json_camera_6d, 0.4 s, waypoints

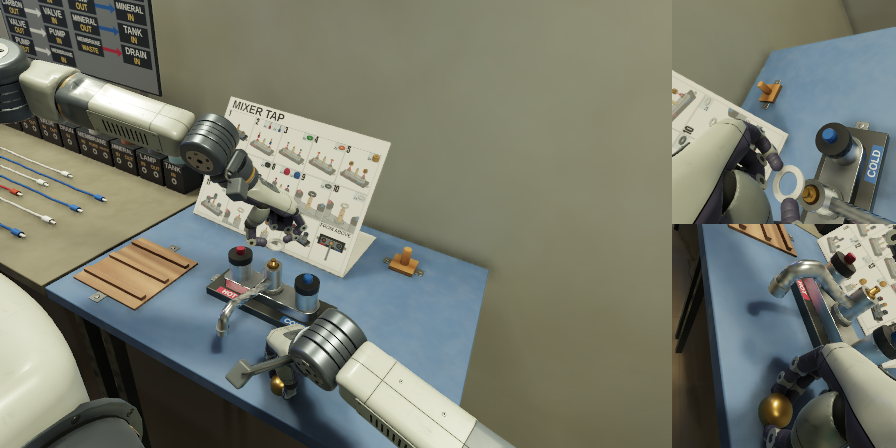R -88 256 631, -12 84 53, -41 -53 74, 26, tips 15 25 124, 24 67 125, 6 65 125, -10 41 59, -22 41 53. L -114 39 717, -13 84 53, -91 12 -41, 18, tips 17 -24 107, 17 -68 108, 6 -45 63, -10 -43 56, -22 -42 51. Base. Camera 576, 12 -84 -53
{"right": {"position": [-0.088, 0.256, 0.631], "rotation": [-0.904, 0.132, -0.407, -0.411, -0.532, 0.741], "gripper": 0.026, "thumb": [0.015, 0.025, 0.124], "index": [0.024, 0.067, 0.125], "middle": [0.006, 0.065, 0.125], "ring": [-0.010, 0.041, 0.059], "little": [-0.022, 0.041, 0.053]}, "left": {"position": [-0.114, 0.039, 0.717], "rotation": [0.404, 0.531, -0.745, -0.906, 0.121, -0.405], "gripper": 0.018, "thumb": [0.017, -0.024, 0.107], "index": [0.017, -0.068, 0.108], "middle": [0.006, -0.045, 0.063], "ring": [-0.010, -0.043, 0.056], "little": [-0.022, -0.042, 0.051]}, "base": [0.000, 0.000, 0.000]}

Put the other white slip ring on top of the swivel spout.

{"right": {"position": [-0.088, 0.257, 0.630], "rotation": [-0.904, 0.132, -0.407, -0.411, -0.532, 0.741], "gripper": 0.011, "thumb": [0.016, 0.035, 0.122], "index": [0.023, 0.061, 0.124], "middle": [0.006, 0.062, 0.124], "ring": [-0.010, 0.042, 0.056], "little": [-0.022, 0.042, 0.051]}, "left": {"position": [-0.116, 0.043, 0.720], "rotation": [0.406, 0.532, -0.743, -0.906, 0.129, -0.403], "gripper": 0.003, "thumb": [0.017, -0.028, 0.105], "index": [0.018, -0.061, 0.106], "middle": [0.006, -0.044, 0.064], "ring": [-0.010, -0.043, 0.056], "little": [-0.022, -0.042, 0.051]}, "base": [0.000, 0.000, 0.000]}
